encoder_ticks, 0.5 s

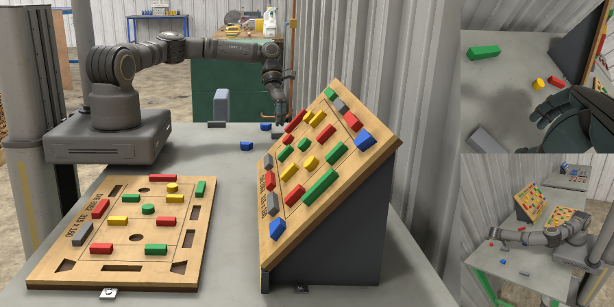R joints -71 84 -81 69 43 82 89, 511 181 66, -1 -1 -100, 15 -99 1, 36, tips 12 15 105, 18 63 106, 3 63 105. Torso joints 590. Base. Camera 424 -1124 433, -5 94 -34, 100 5 -1
1243,3006,1129,2828,2542,2981,3063,36,12,15,105,18,63,106,3,63,105,590,0,0,2048

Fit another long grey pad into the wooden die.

1287,3054,1121,2721,2582,3007,3108,37,12,15,105,18,63,106,3,63,105,595,0,0,2048
